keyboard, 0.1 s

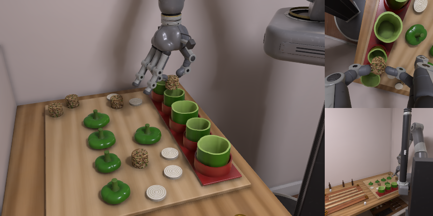R 26 432 942, 1 100 2, -84 2 -54, 34, tips 0 -32 158, 30 107 171, 0 26 160, -30 111 168. Base. Camera 569, 0 50 87, 100 1 0

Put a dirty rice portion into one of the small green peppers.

> d3 f1 x15
